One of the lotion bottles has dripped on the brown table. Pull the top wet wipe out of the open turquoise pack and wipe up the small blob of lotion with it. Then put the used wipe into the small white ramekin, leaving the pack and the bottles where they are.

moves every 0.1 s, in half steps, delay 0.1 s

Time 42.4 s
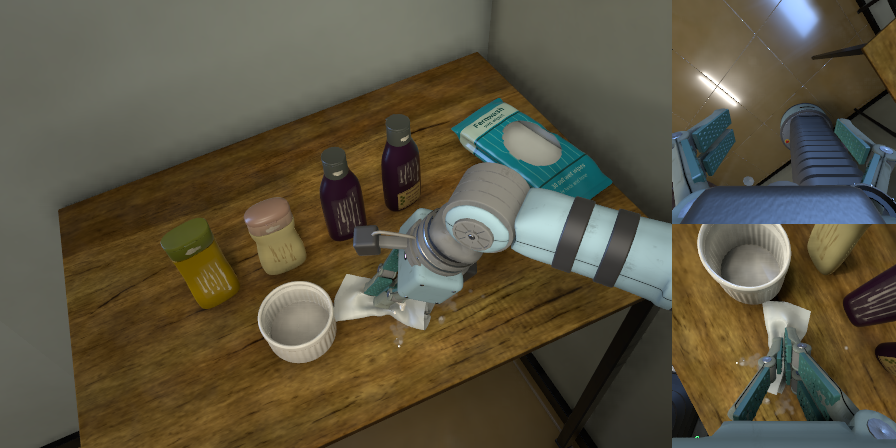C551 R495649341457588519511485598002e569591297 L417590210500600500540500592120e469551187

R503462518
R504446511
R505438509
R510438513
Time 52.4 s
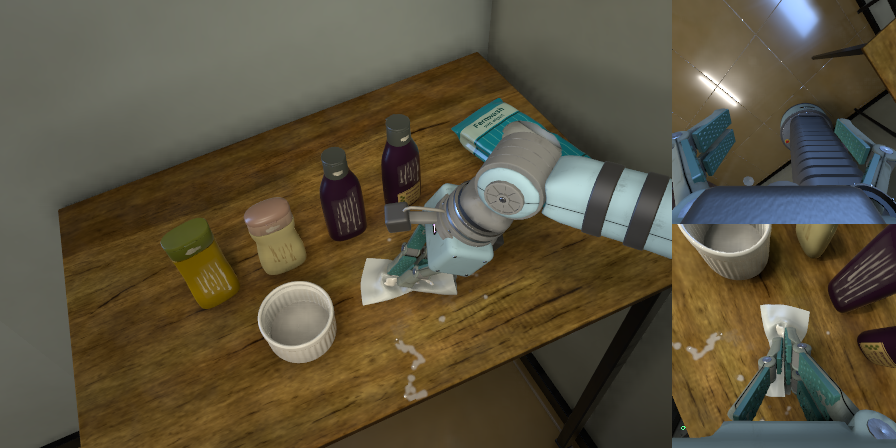C551 R501649346456588516504484599002e574588301 L417590210500600500540500592120e469551187

R476504491
R493502489
R510498490
R516480493
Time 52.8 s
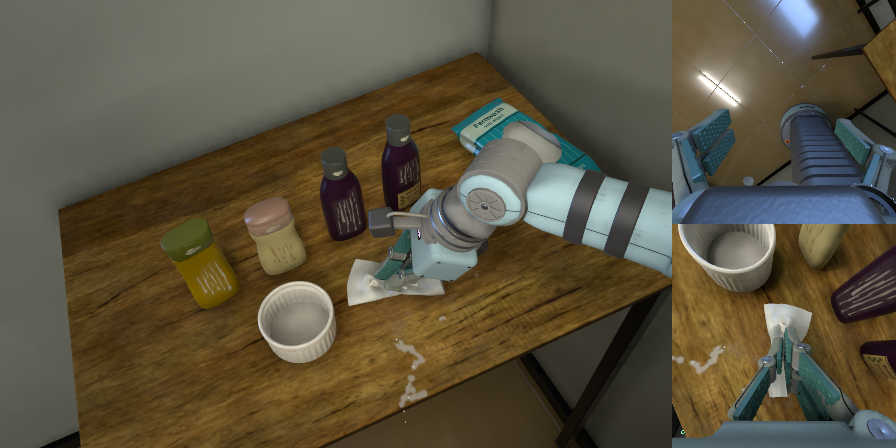C551 R500649344456588517504484599002e574589300 L416590210500600500540500592120e469550187

R512458492
R509444492
R509442486
R516452471
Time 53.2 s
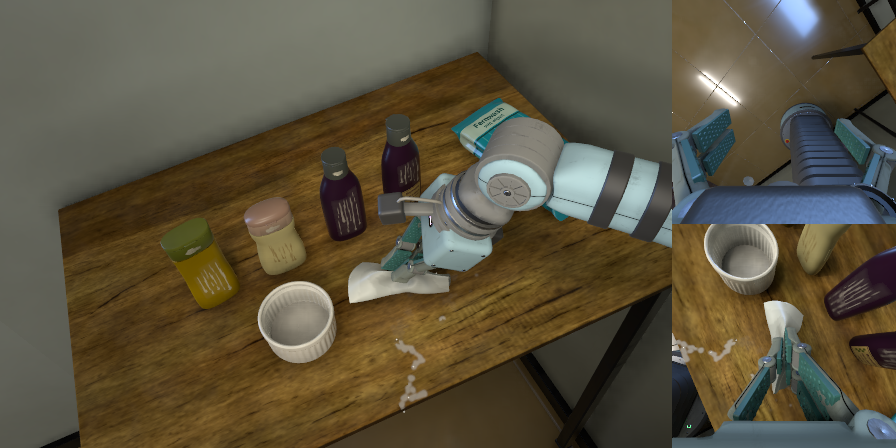C551 R502638342456588517505483598002e580587303 L417590210500600500540500592120e469550187

R524472458
R525504461
R519532471
R512550479
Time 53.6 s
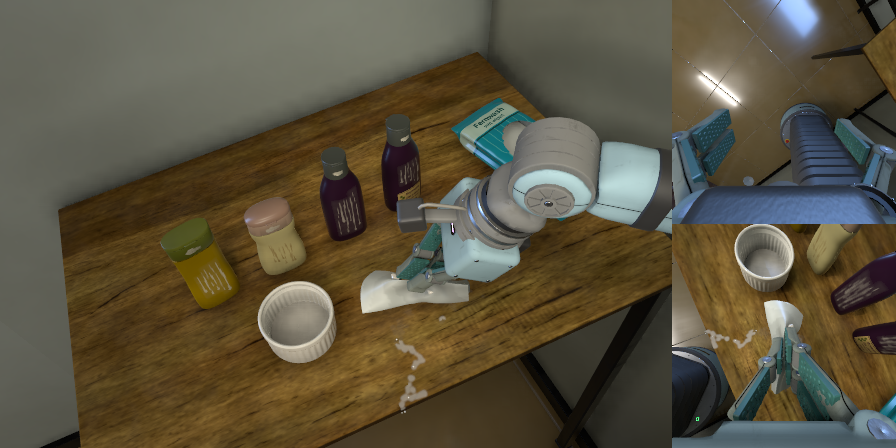C551 R507638334455588516504484599002e587587301 L417590210500600500540500592120e469550187

R507552488
R505546491
R504534493
R504520493
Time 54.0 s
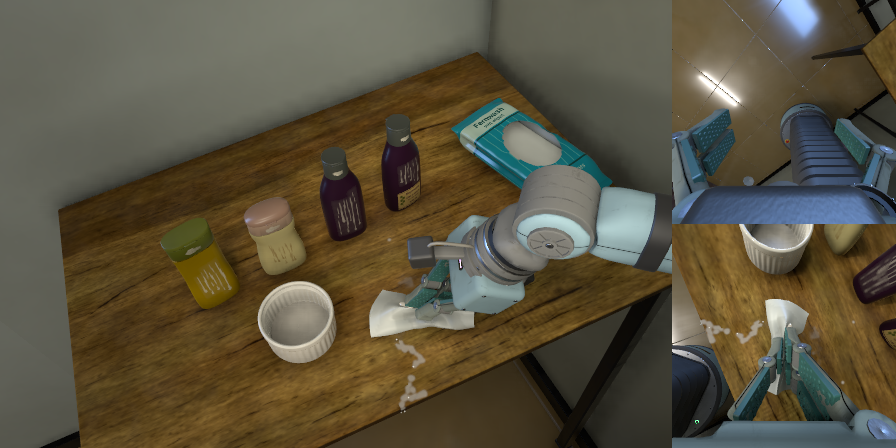C551 R508648332456588516504484599002e587591296 L416590210500600500540500592120e469551187

R502508491
R502502491
R499498492
R498482490
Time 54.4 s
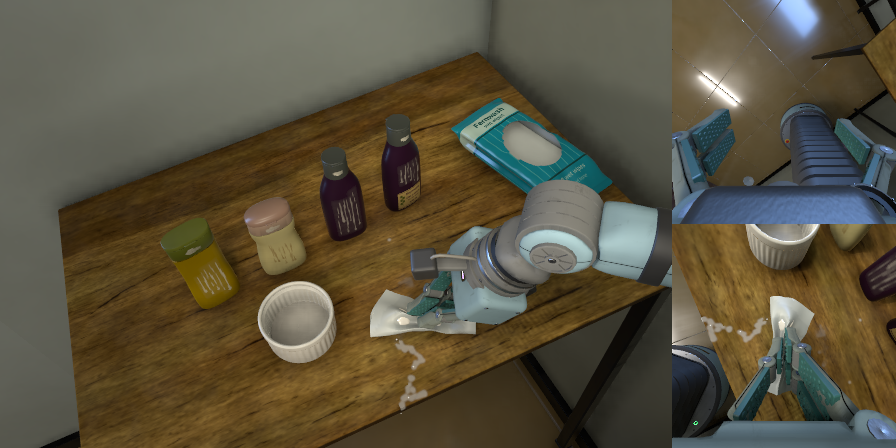C551 R508648331456588516504484599002e587592295 L417590210500600500540500592120e469551187

R495462491
R493448489
R490442484
R482452472
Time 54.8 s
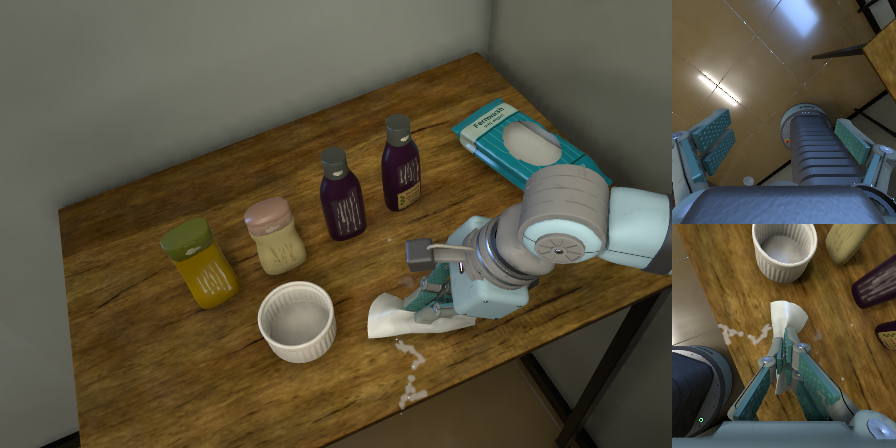C551 R507639328456588517505484599002e588590297 L417590210500600500540500592120e469550187

R472464459
R465486448
R464508447
R472530459
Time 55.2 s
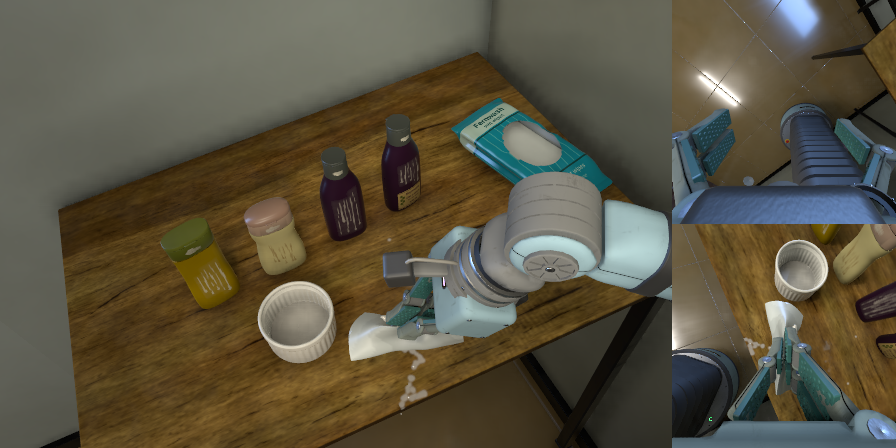C551 R500636318456588516504484599002e581595290 L416590210500600500540500592120e469550187

R485542474
R491548485
R496550489
R503540497
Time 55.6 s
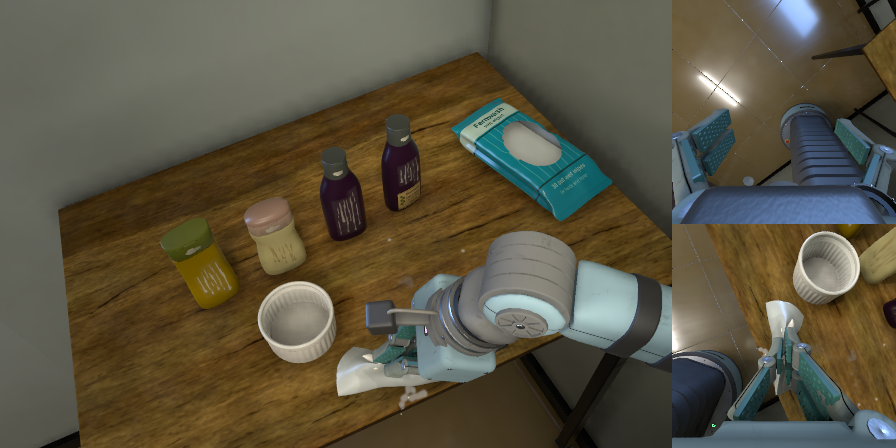C551 R497646314456588516504484599002e578599282 L416590210500600500540500592120e469551187

R511526506
R514512517
R514504524
R506502531
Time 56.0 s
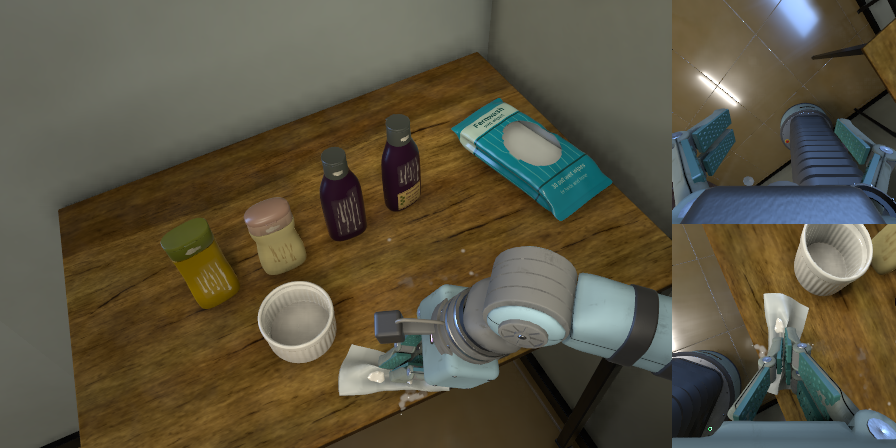C551 R499649317455588516504484599002e580598284 L416590210500600500540500592120e469550187

R497502532
R486502527
R477502525
R475500524
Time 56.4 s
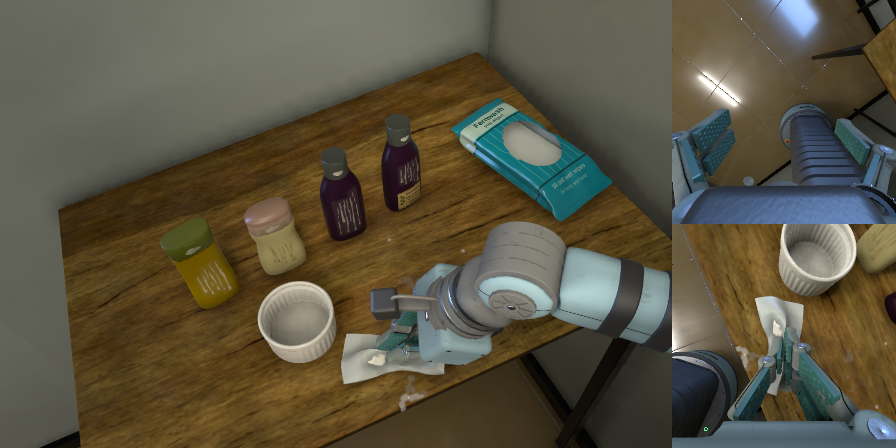C551 R497649322456588516504485599002e576597287 L417590210500600500540500592120e469551187

R478494521
R484474513
R492452504
R496440499
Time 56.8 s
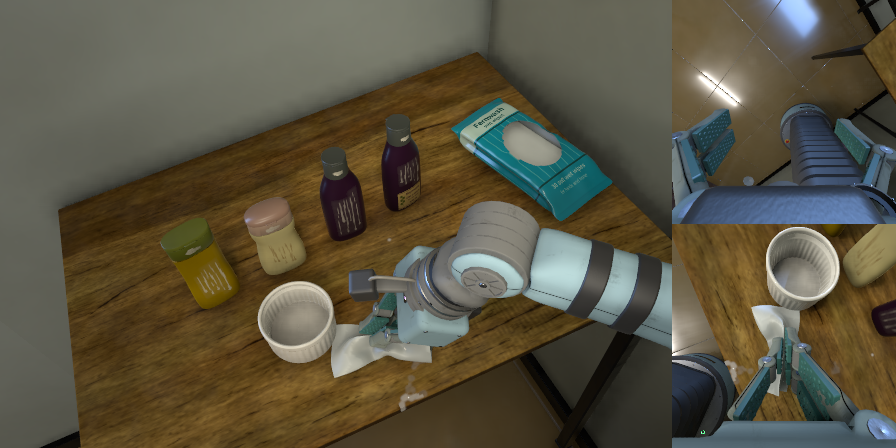C551 R493643325456588516504484599002e573596290 L416590210500600500540500592120e469550187

R494436498
R488434498
R480438496
R471446494
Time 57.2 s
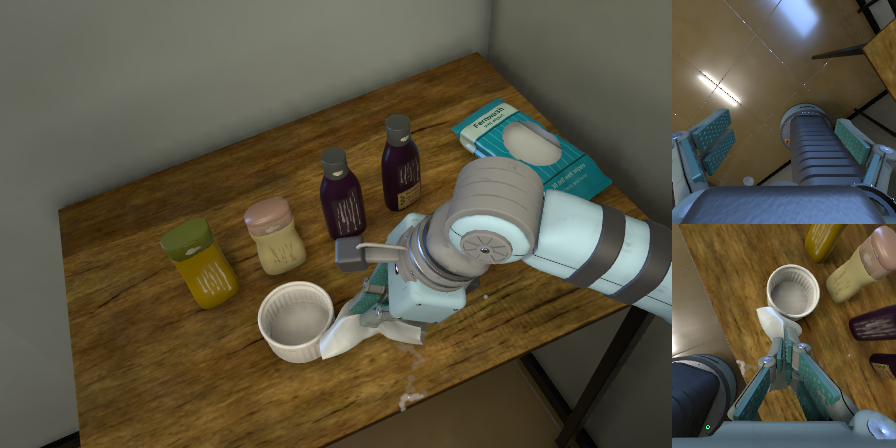C551 R491630324456588516504484599002e571593293 L417590210500600500540500592120e469550187

R464454494
R474472494
hold
hold
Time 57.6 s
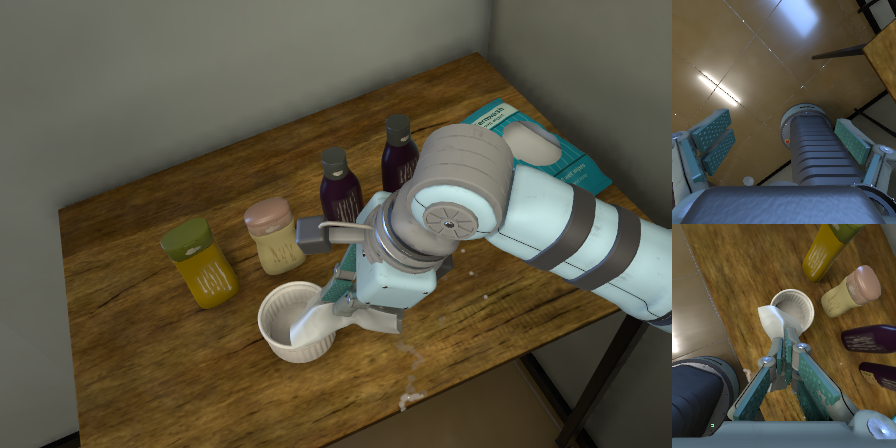C551 R486624323456588516504484599002e564593293 L416590210500600500540500592120e469551187

hold
hold
hold
R500500500
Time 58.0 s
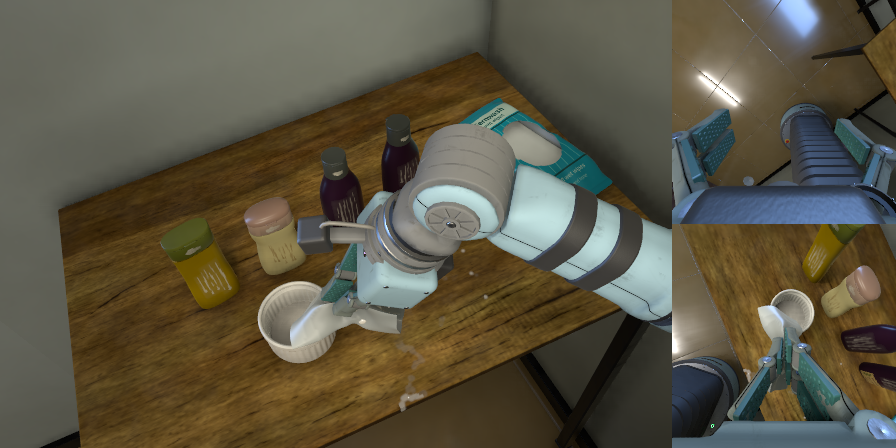C551 R486624324456588516504484599002e564593293 L417590210500600500540500592120e469550187

hold
R502498501
hold
hold
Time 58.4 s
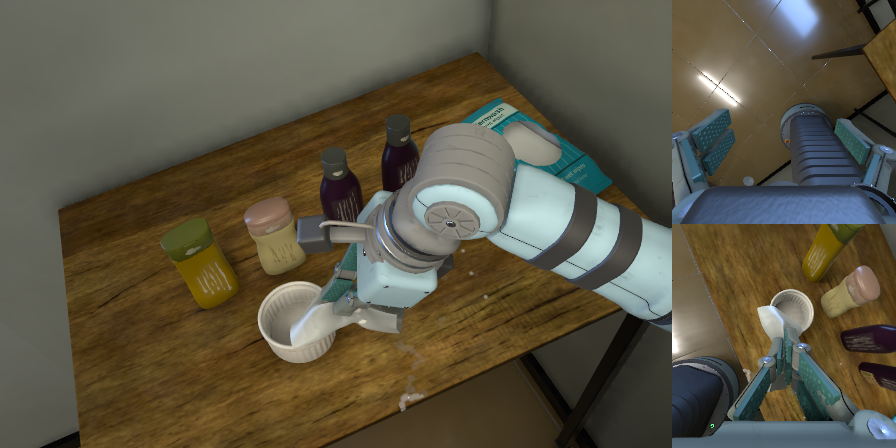C551 R486623324456588516504484599002e565593293 L416590210500600500540500592120e469550187

hold
hold
hold
hold
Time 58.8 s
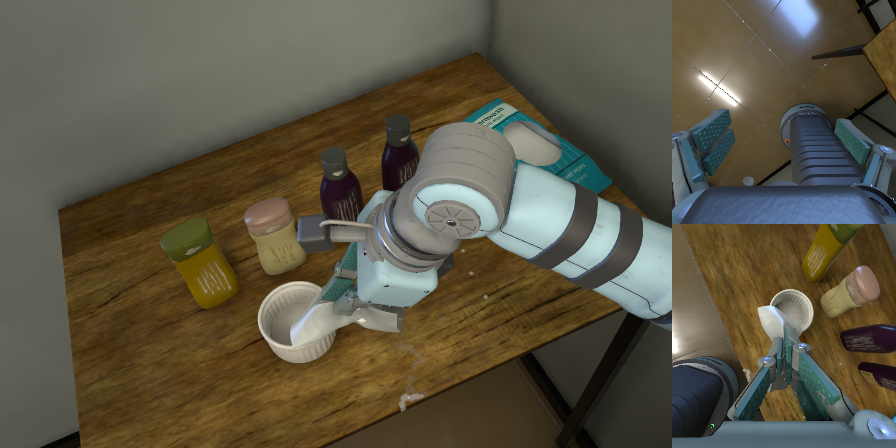C551 R486624324456588516504484599002e565593293 L416590210500600500540500592120e469550187

hold
hold
hold
hold
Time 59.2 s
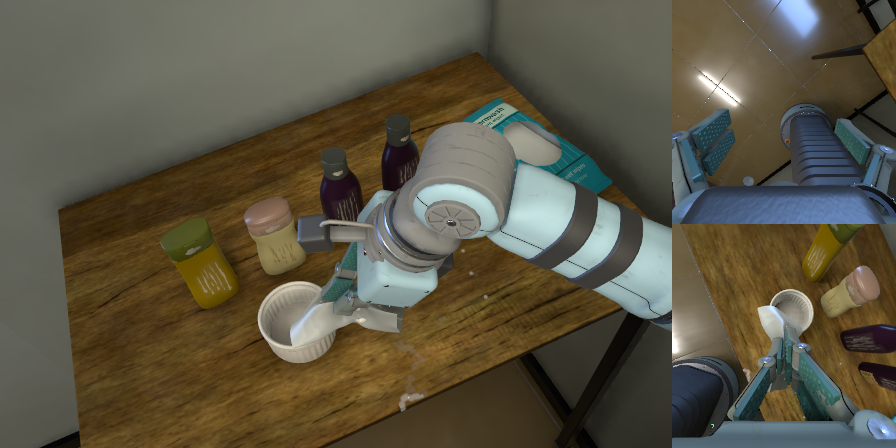C551 R486624324456588516504484599002e565593293 L416590210500600500540500592120e469550187

hold
hold
hold
hold
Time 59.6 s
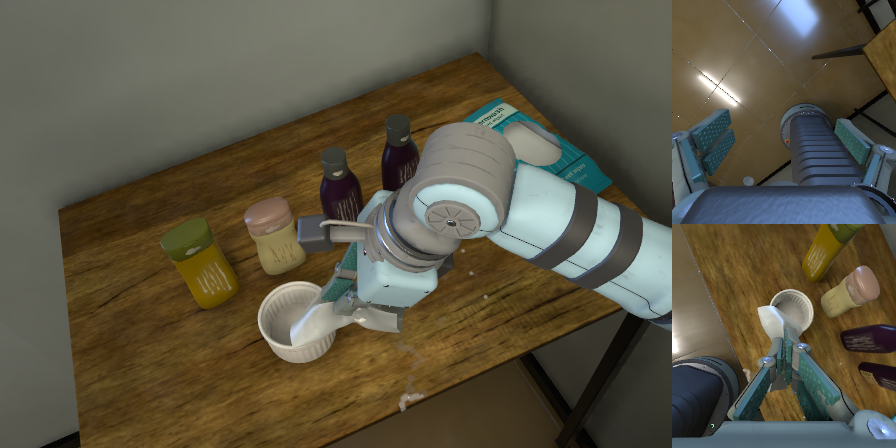C551 R486624324456588516504484599002e565593293 L416590210500600500540500592120e469550187

hold
hold
hold
hold
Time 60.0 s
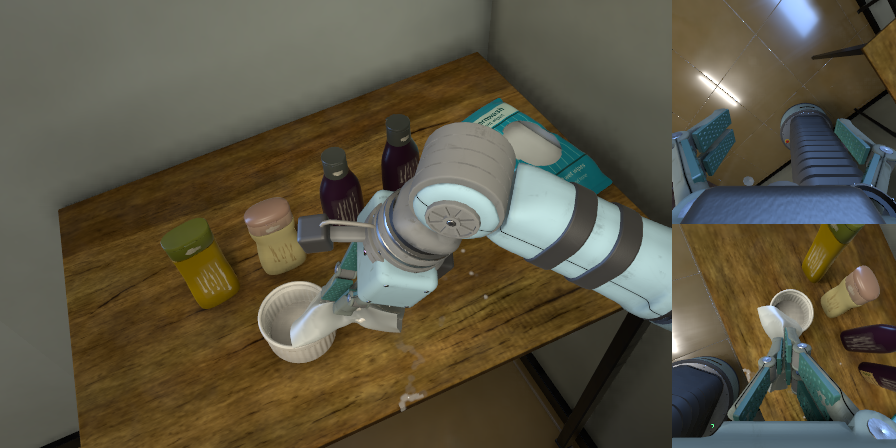C551 R486624324456588516504484599002e565593293 L416590210500600500540500592120e469550187

hold
hold
hold
hold
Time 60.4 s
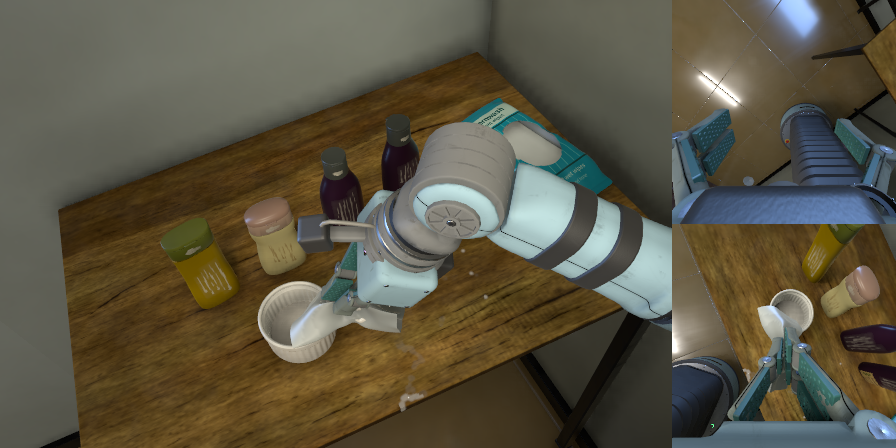C551 R486624324456588516504484599002e565593293 L416590210500600500540500592120e469550187

hold
hold
hold
hold
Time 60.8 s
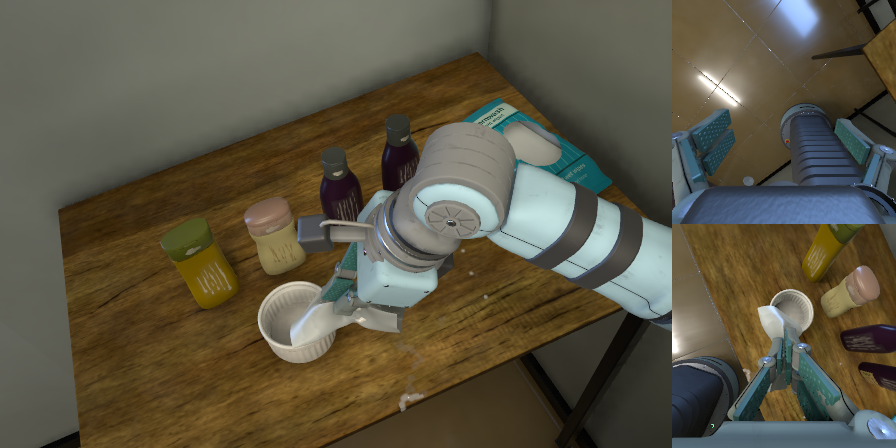C551 R486624324456588516504484599002e565593293 L416590210500600500540500592120e469550187

hold
hold
hold
hold
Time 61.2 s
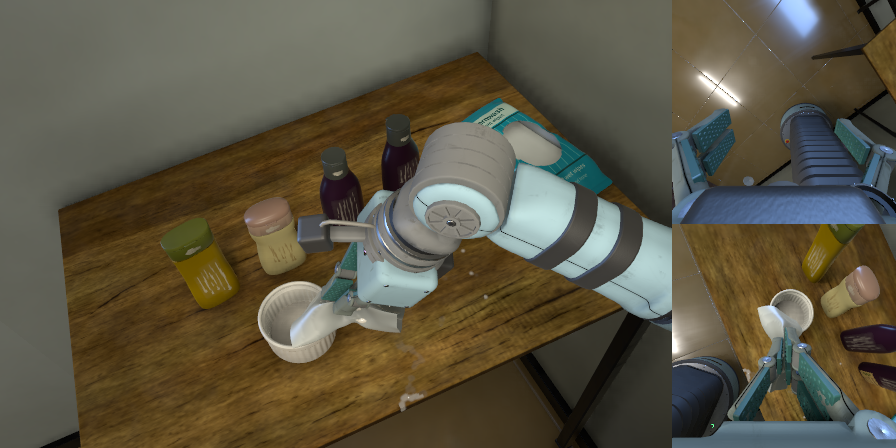C551 R486624324456588516504484599002e565593293 L416590210500600500540500592120e469550187

hold
hold
hold
hold
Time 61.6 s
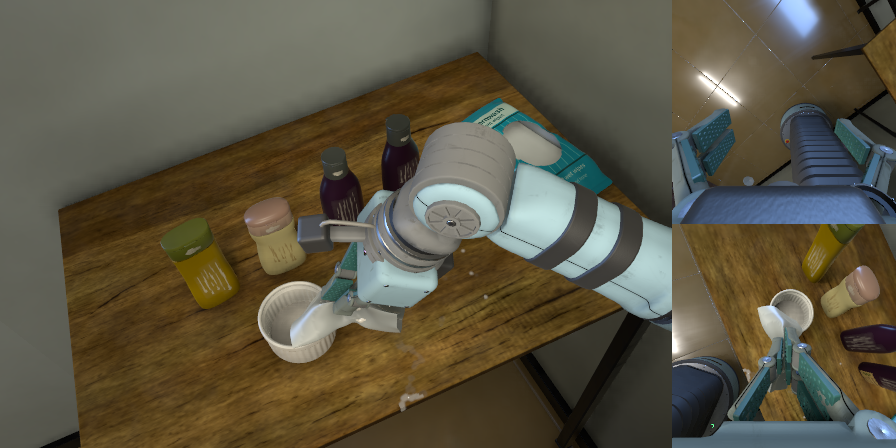C551 R486624324456588516504484599002e565593293 L416590210500600500540500592120e469550187

hold
hold
hold
hold
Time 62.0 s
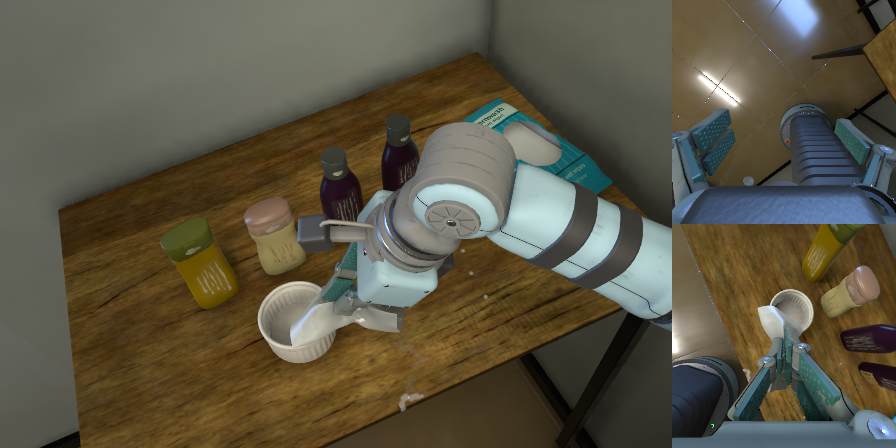C551 R486624324456588516504484599002e565593293 L416590210500600500540500592120e469550187

hold
hold
hold
hold
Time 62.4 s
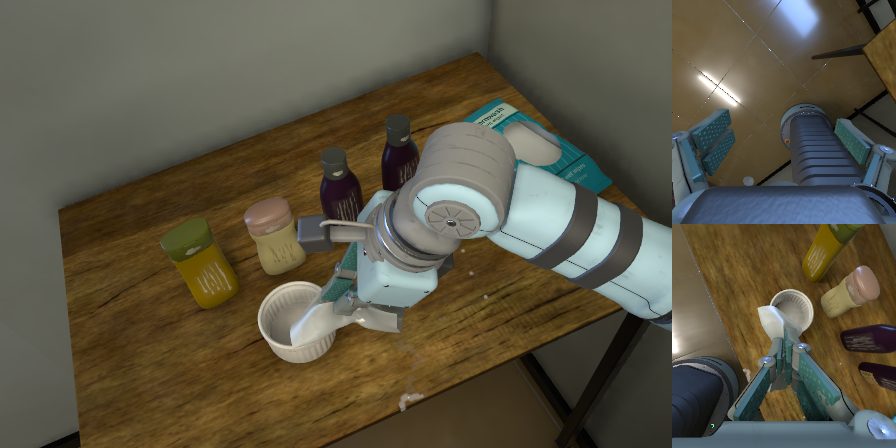C551 R486624324456588516504484599002e565593293 L416590210500600500540500592120e469550187

hold
hold
hold
hold
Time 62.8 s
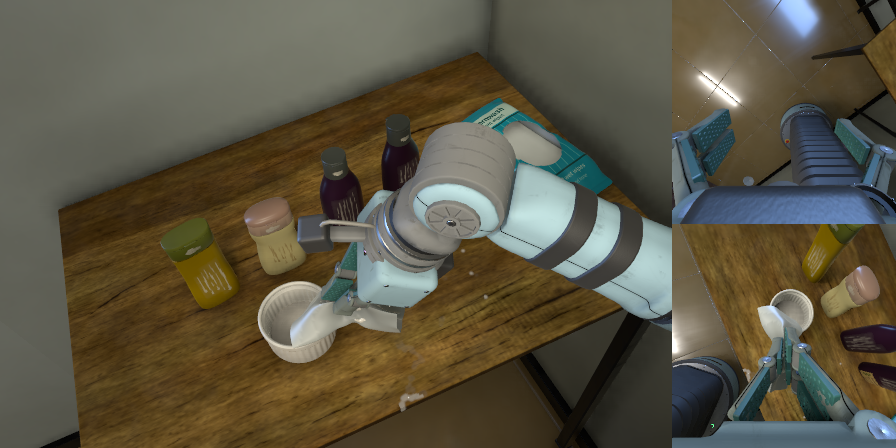C551 R486624324456588516504484599002e565593293 L416590210500600500540500592120e469550187

hold
hold
hold
hold
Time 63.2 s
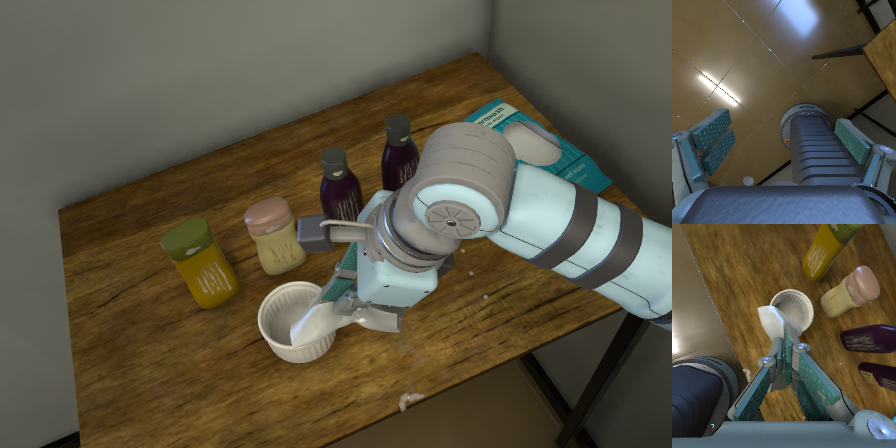C551 R486624324456588516504484599002e565593293 L416590210500600500540500592120e469550187

hold
hold
hold
hold
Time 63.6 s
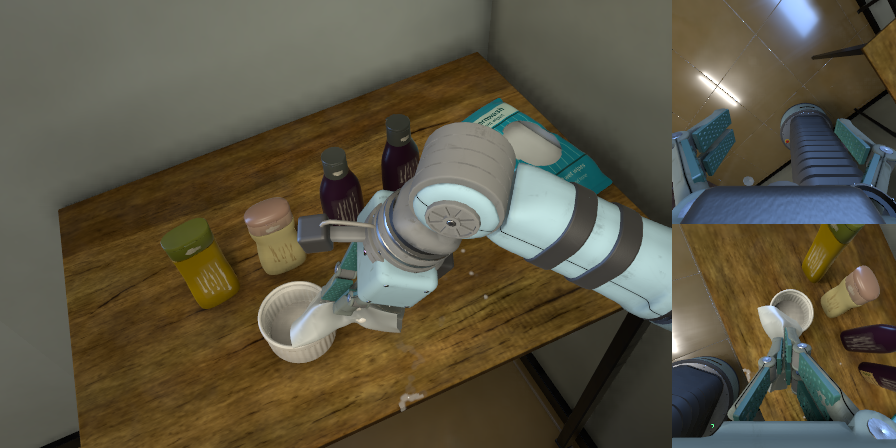C551 R486624324456588516504484599002e565593293 L416590210500600500540500592120e469550187

hold
hold
hold
hold
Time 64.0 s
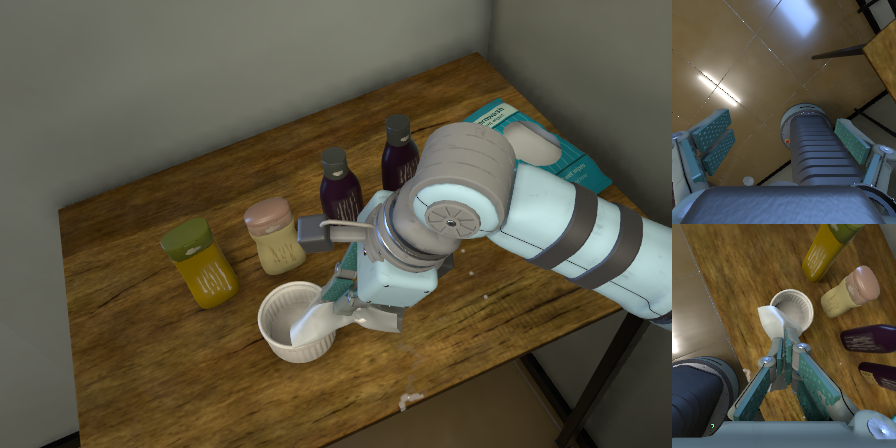C551 R486624324456588516504484599002e565593293 L416590210500600500540500592120e469550187

R501502496
R511512478500498500500
R522524458500494500500
R529540443500494500500
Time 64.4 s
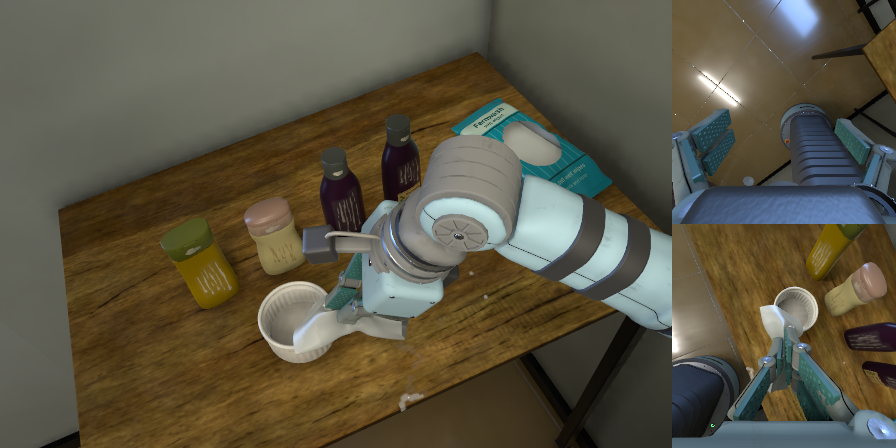C551 R488626319455588516503484599002e568595290 L416590210500600500540500592120e469550187

R531552440498494499500
R523558454498494499500
R514560470
R510562482
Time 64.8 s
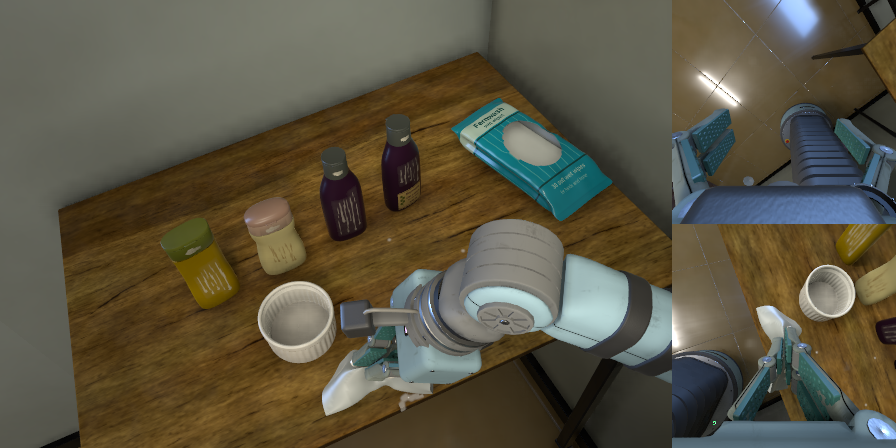C551 R493638309455588514499484599002e574599280 L417590210500600500540500592120e469550187

R508558491
R506544499
R508528509
R505514519
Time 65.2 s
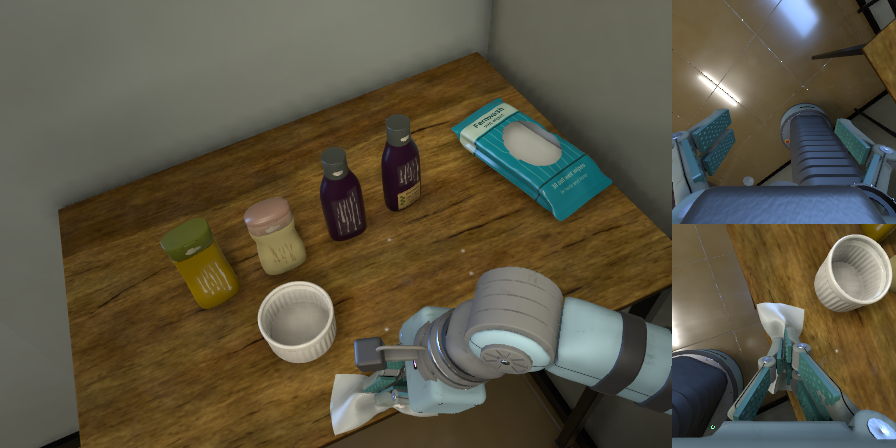C551 R495648309455588514499484599002e576600278 L416590210500600500540500592120e469551187

R500504526
R494500529
R490498528
R489482520
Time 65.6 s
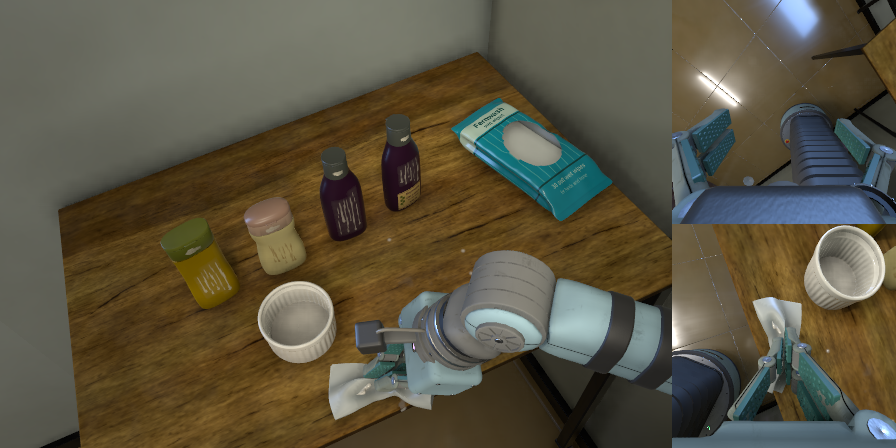C551 R494649315455588513499484599002e574599282 L417590210500600500540500592120e469551187

R490464510
R492450504
R492442501
R487440497
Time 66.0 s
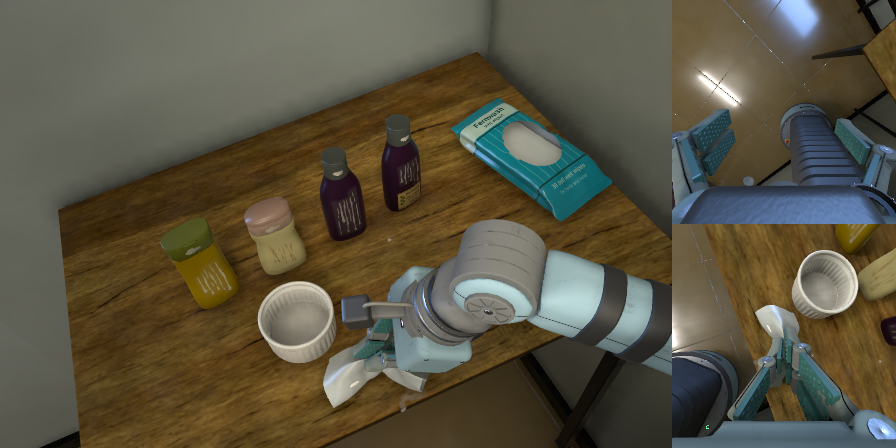C551 R492639316455588514499484599002e573598285 L416590210500600500540500592120e469550187

R478442495
R460448495
R444452493
R442460491
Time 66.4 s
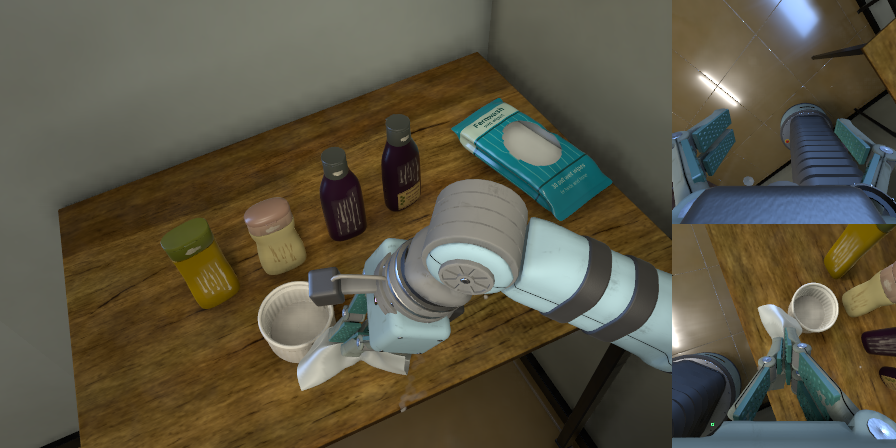C551 R484628315455588514499484599002e563596286 L417590210500600500540500592120e469551187

R448470491
R468484495
R491494498
hold
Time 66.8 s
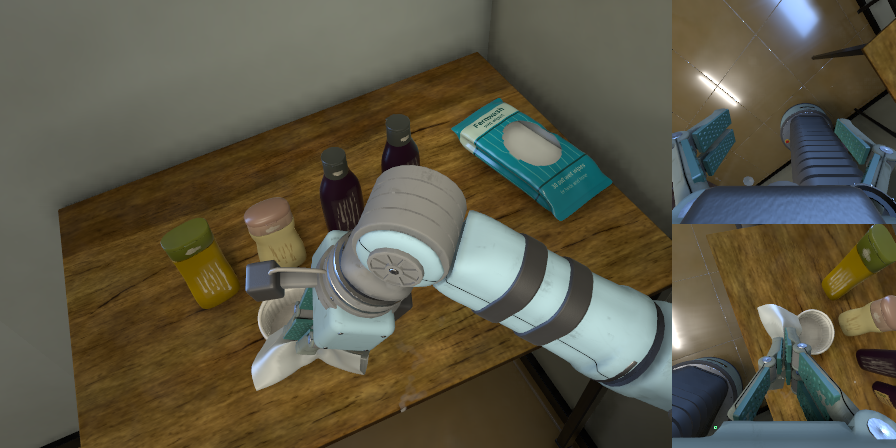C551 R477624314455588514499484599002e554595284 L416590210500600500540500592120e469551187

hold
hold
hold
hold
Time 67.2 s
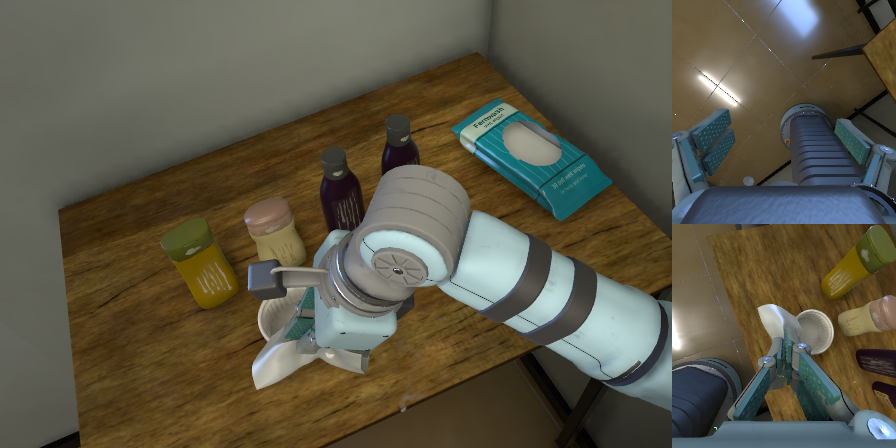C551 R477624314455588514499484599002e554595284 L416590210500600500540500592120e469550187

hold
hold
hold
hold
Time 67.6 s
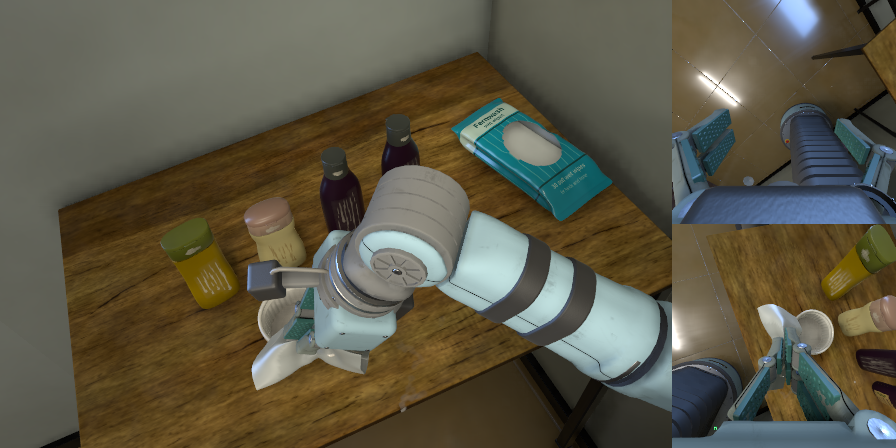C551 R477624314455588514499484599002e554595284 L416590210500600500540500592120e469550187

hold
hold
hold
hold
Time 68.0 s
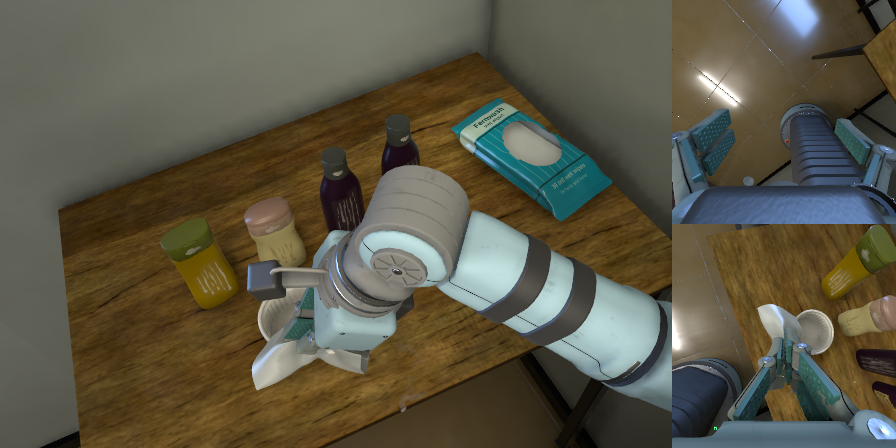C551 R477624314455588514499484599002e554595284 L416590210500600500540500592120e469550187

hold
hold
hold
hold
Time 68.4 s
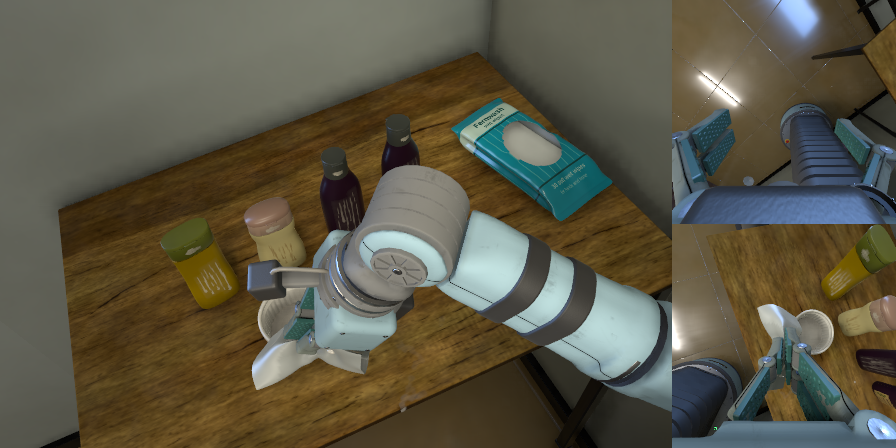C551 R477624314455588514499484599002e554595284 L416590210500600500540500592120e469550187

hold
hold
hold
hold
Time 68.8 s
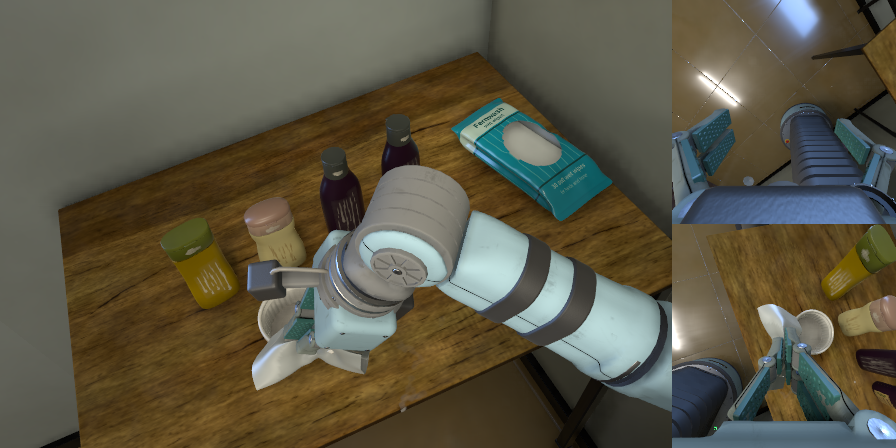C551 R477624314455588514499484599002e554595284 L416590210500600500540500592120e469550187

hold
hold
R485494521502508501500
R470486543500516503500
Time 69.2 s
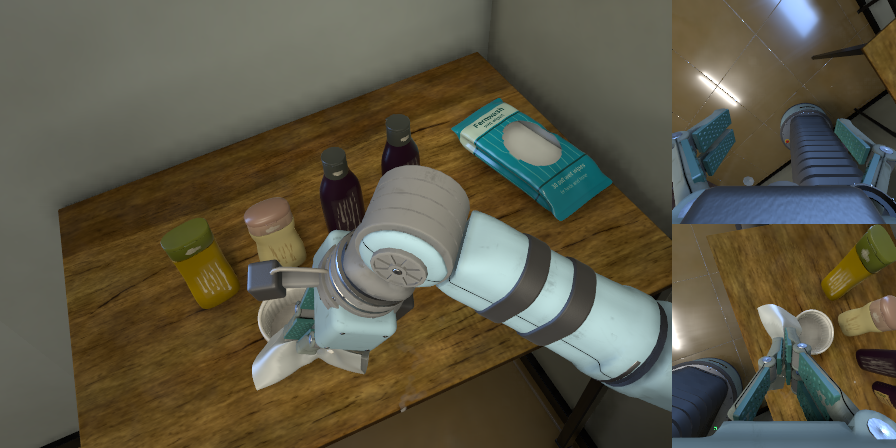C551 R476623315455588515501484599002e553594285 L417590210500600500540500592120e469550187

R461480556500522503500
R459480562503524503500
R459490559505524504500
R461502553505522504500
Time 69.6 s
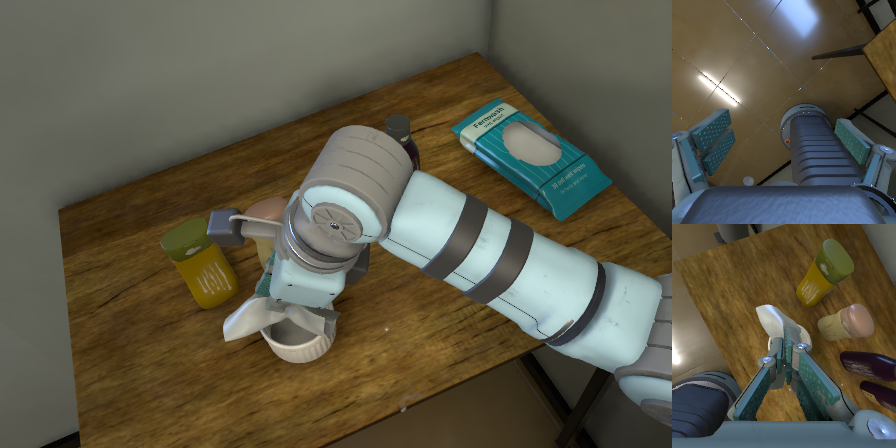C551 R467621328457588522517485597002e543587289 L416590210500600500540500592120e469551187

R476524532505514504500
R490544515
R503552503
R511548496
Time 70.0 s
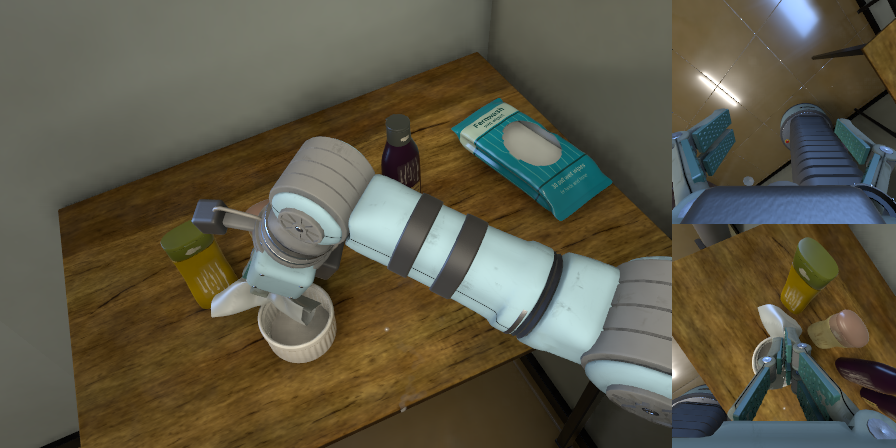C551 R464629333458587526523483596002e541586289 L416590210500600500540500592120e469551187

R516546493
R518544491
R515542491
R509538495500502500500
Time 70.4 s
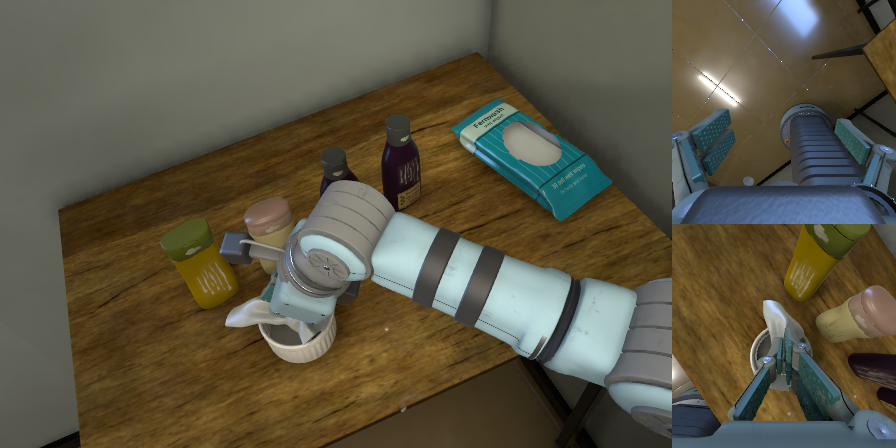C551 R467638331457587526523483596002e544589287 L416590210500600500540500592120e469550187

R507534498
R504530498
R501518498
hold
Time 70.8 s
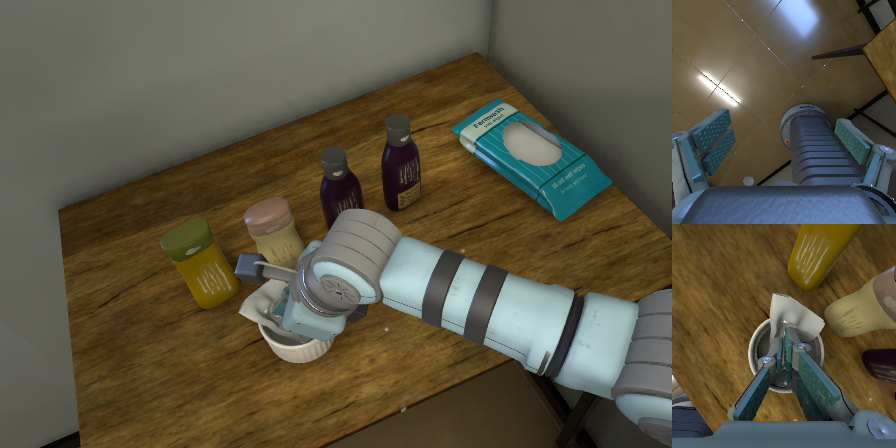C551 R468645331457587526524483596002e544590286 L416590210500600500540500592120e469551187

hold
hold
hold
hold
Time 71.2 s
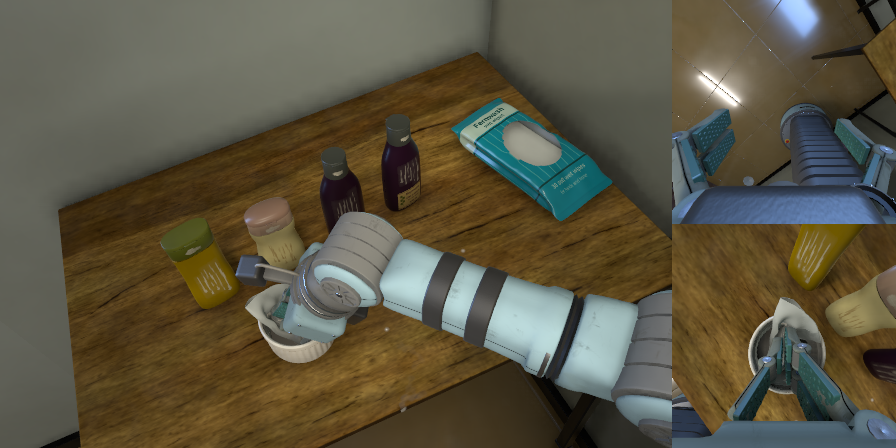C551 R468644331458587526524483596002e544590286 L416590210500600500540500592120e469550187

hold
hold
hold
hold
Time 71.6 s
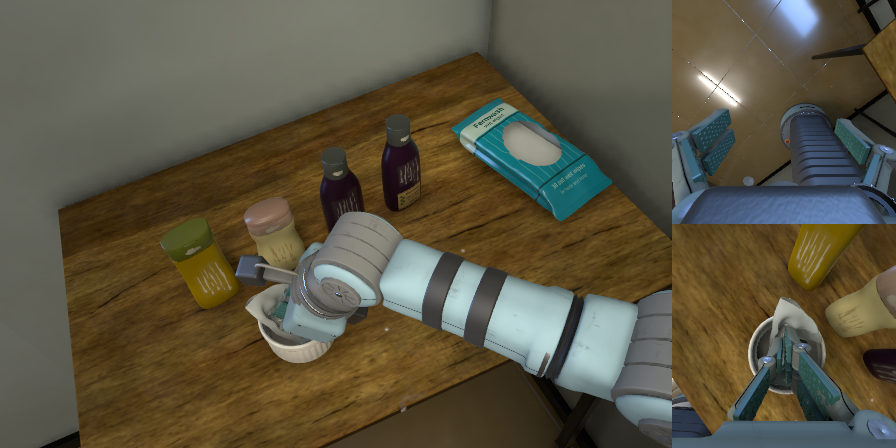C551 R468644331458587526524483596002e544590286 L416590210500600500540500592120e469550187

hold
R506502499495500493500
R508504499490500487500
R508504499488500483500
